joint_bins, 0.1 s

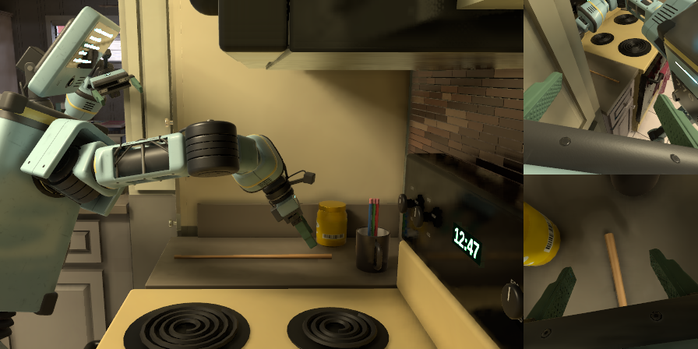R joints -17 108 27 108 64 -68 -92, 502 -545 61, 36 -42 -83, -76 -65 0, 89. L joints 103 33 -30 103 128 -83 141, 393 82 401, -23 -90 -37, -89 35 -30, 110. Torso joints 436. Camera -461 -1203 459, 75 63 -20, 65 -76 0

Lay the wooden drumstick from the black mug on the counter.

135 124 130 139 119 116 132 248 128 128 128 128 128 128 128 255 128
